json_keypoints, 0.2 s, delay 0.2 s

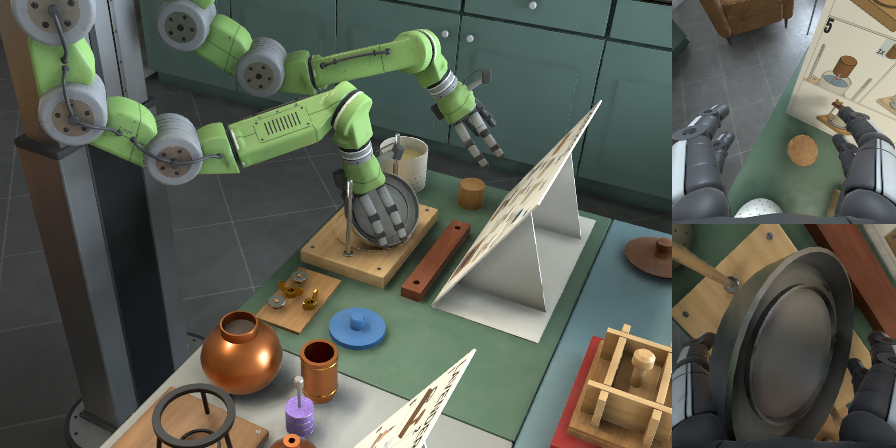R 435 157 854, 15 18 -97, 79 -61 1, 126, tips 18 -80 142, 18 95 135, -18 83 141, -18 -76 144. L 567 426 932, 58 27 -77, 43 -91 0, 122, tips 18 69 147, 18 -69 147, -18 -69 147, -18 69 147. Base. Camera 954 -958 1676, -39 73 -56, 88 48 1
{"right": {"points": [416.5, 135.5, 970.9, 377.1, 202.0, 853.6, 492.8, 112.8, 855.1], "thumb": [18.4, -80.3, 142.2], "index": [18.4, 94.6, 134.6], "middle": [-18.4, 82.7, 140.6], "ring": [-18.4, -76.3, 143.8]}, "left": {"points": [497.2, 392.8, 1024.2, 597.2, 361.3, 932.3, 536.7, 489.9, 932.2], "thumb": [18.4, 69.0, 146.6], "index": [18.4, -69.2, 146.6], "middle": [-18.4, -69.2, 146.6], "ring": [-18.4, 69.2, 146.6]}, "base": [0.0, 0.0, 0.000]}

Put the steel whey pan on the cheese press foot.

{"right": {"points": [418.2, 133.9, 965.3, 377.3, 200.8, 848.7, 493.1, 111.7, 848.5], "thumb": [18.4, -81.5, 141.1], "index": [18.4, 96.6, 133.6], "middle": [-18.4, 84.7, 139.1], "ring": [-18.4, -78.3, 143.7]}, "left": {"points": [497.6, 393.0, 1023.7, 597.6, 361.6, 931.7, 537.2, 490.1, 931.8], "thumb": [18.4, 69.1, 147.1], "index": [18.4, -69.1, 147.0], "middle": [-18.4, -69.1, 147.0], "ring": [-18.4, 69.1, 147.0]}}
